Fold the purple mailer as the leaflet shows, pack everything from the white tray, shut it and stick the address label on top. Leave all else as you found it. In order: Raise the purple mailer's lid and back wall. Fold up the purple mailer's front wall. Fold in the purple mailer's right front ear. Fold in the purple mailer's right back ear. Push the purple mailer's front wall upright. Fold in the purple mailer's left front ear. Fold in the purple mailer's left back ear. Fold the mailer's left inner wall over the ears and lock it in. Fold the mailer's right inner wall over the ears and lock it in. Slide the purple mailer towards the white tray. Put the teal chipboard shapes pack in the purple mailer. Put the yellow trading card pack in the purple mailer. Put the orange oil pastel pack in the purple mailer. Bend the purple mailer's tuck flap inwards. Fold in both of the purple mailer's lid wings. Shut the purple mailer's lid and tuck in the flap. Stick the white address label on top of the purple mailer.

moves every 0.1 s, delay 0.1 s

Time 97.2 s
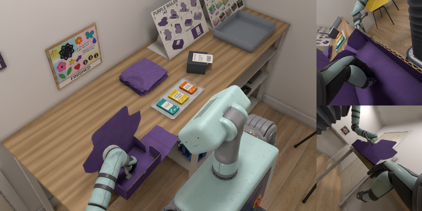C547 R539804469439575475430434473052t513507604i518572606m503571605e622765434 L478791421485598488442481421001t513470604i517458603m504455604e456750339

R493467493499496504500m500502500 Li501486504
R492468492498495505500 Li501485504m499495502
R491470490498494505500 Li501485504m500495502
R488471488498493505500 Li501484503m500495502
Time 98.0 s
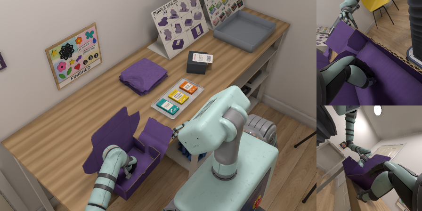C547 R529779459435564460445424466053t513506604i518572606m503572605e621763439 L478791421485598488442481421004t512470604i518453604m503452605e456750339

R481481479498494502500 Li501483504
R480483478499493501500 Li501483504m500496502
R479487478500493501500m500501501
R478494483501495500500m500499500 Li501482504m500496502
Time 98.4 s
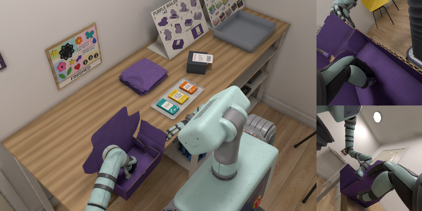C547 R520772449438562452451422462053t513506604i518571606m503574605e615765441 L478791421485598488442481421005t513470604i518453604m503451605e456750339

R477500490501496499500
R478504492502496498500i500502499 Lm500497502
R479505490503495497500 Li501481503m500497502
R484505489505493495500
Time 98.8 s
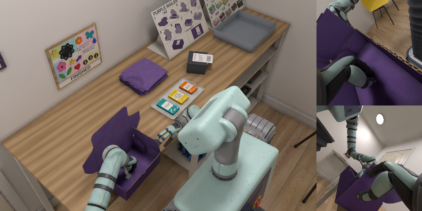C547 R511773444443564449452424457053t513506604i518571605m503573605e607766444 L478791421485598488442481421005t513470604i518453605m504451605e456750339

R489505489507493492500 Li501481504m500497502
R492503491510494490500i500503500 Li501481504
R495502494512496488500i501503501
R496502495513497488500i500500501 Li501480503
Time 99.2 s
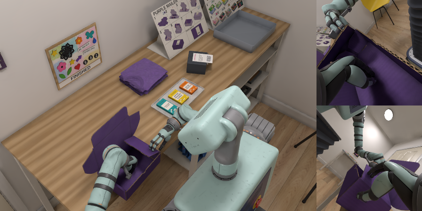C547 R506775440456577453449436443053t513506604i518573605m503572605e602762452 L478790421485598488442481421006t513470604i518452606m504450606e456750339

R496502495514498488500
R497503496514499488500m500500501 Lm500499500
R497505497513499488500 Li501480502
R497505496513500488500 Li501480501
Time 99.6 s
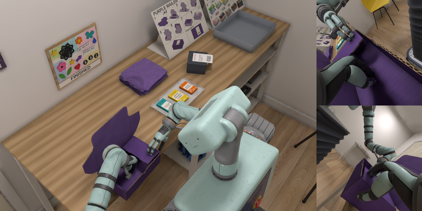C547 R506777439473591469440459431054t513506604i518573606m503573605e599756459 L478790421485598488442481421006t513470604i518452607m504449607e456750339

R497506496513500488500 Li501480501m500502499
R498510497513500488500 Li501478501
R498513498513500488500e484494507 Li502477500m500502499
R499509499509500492500m500498500 Li502477499
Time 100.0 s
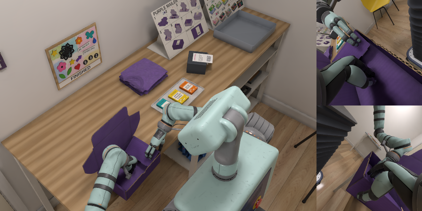C547 R505781438490599488435485425054t513506604i518573606m503574605e593752464 L478790421485598488442482421006t513470604i518452607m504451606e456749339

Ri500499500 Li501480498
Li501484499
Li501486501
Rm501498500 Li501489503
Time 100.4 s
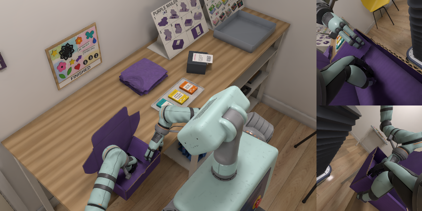C547 R505783438495600494435492425054t513506604i518573606m503573605e592752464 L478791421485598488442481421008t513470604i518446603m504452605e456750339

Li500491504
Rm500497500 Li500492505
Rm500497500 Li500493504
R500500500i500499499 Li501493504
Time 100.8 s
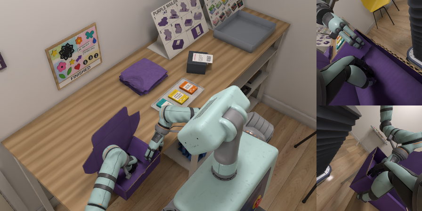C547 R505783438495600494435492425054t513506604i518573606m504573605e592752464 L478791422485598488442482421008t513470604i518448605m504451605e456750339

R500501501t500504500i500501500m500499500 Li501493503
R501503501499500501500t500506500 Li501493503
R503506502m499500500
R503508503499500501500t500505500 Li501493502
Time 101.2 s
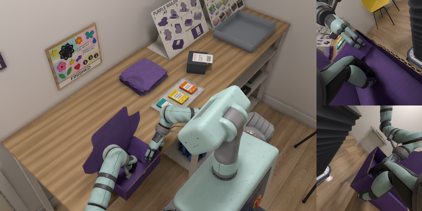C547 R505784439494599492435490425050t513511604i518574605m503574605e593753464 L478790422485598488442482421007t513470604i518449606m504451605e456750339

R503509503499500501500t500504500 L499506498i501493502
R503509502499500501500t500504500m501500500 Li501494502
R503508502499500501500m501500500
R502506502t500503500i500501500 Li500494501
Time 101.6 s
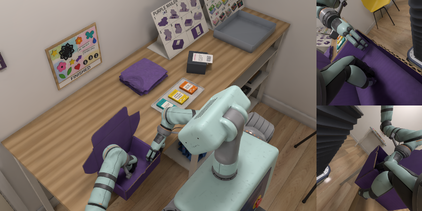C547 R507788440492599490435487425047t513515604i518574605m504575605e595754462 L478790422485598488442482421006t513470604i518450607m504451605e456750339

R501504501t500503500
R501501501501500499500
R501499501502500498500t500502500m499500500 Li500494501
R501499501502500498500t500502500 Li500495501
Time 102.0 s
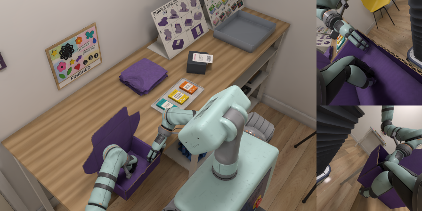C547 R507789441493599491435489425046t513517604i518576605m504576605e595754462 L478790422485598488442482421007t513470604i518450606m504451605e456750339

R501499501502500498500t500502500 L499501498
R501499502502500498500 L499484500
R501498502502500498500t499502500i500499500m500499500 L500467504500500500500i500497501
R502498501502500498500i500500499 L505461510502500498500i500503499
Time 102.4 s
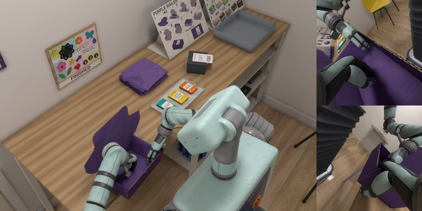C547 R507789442496600494435493425044t513519604i518576605m503577605e595753463 L478784423485598488442482421009t513470604i518446607m504451605e454746341

R503498500502500499500t500502500i500501500 L511465517505500496500i500505499
Rt500502500i500501500 L516473525507500493500i500505499
Rt500502500 L518479531509500490500i500503499e513504520
Rt500502500i500499500 L519481533510500489500
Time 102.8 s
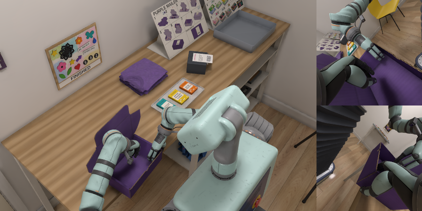C547 R508789442496600496435494424043t513521604i518577605m503577605e595753464 L484771434495600498441495419006t513470604i518451606m504451605e455743349

Rt500502500 L520484533509500490500
L523495533506500494500
Rt500502500 L523505529503500498500
L515505516e510498514
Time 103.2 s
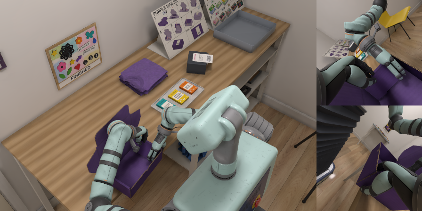C547 R508789442496600496435494424040t513523604i518576605m503577605e595753464 L494769449505600506441508420006t513470604i518451605m504451605e463744359

Rt500502500 L505502504e501498503
Rt500502500
Rt500498500i500499500
Rt501515495i500487500m500493500
